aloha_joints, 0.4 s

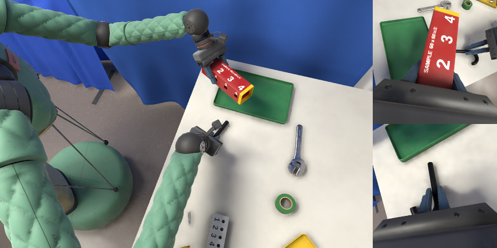R joints -42 73 19 131 -137 43 31, 561 -487 22, 64 15 -75, 23 -97 0, 15. L joints 48 -2 -53 92 55 -81 161, 706 -346 128, 3 -65 -76, -100 -5 0, 60. Torso joints 663. Camera 239 -780 913, 27 40 -88, 79 -62 -3
[0.844, -0.034, -0.925, 1.610, 0.964, -1.413, 2.817, 0.55, -0.734, 1.270, 0.333, 2.293, -2.387, 0.757, 0.543, 0.14, 0.663]

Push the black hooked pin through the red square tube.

[0.858, -0.068, -0.943, 1.578, 0.955, -1.392, 2.829, 0.45, -0.801, 1.233, 0.533, 2.350, -2.274, 0.868, 0.494, 0.00, 0.664]
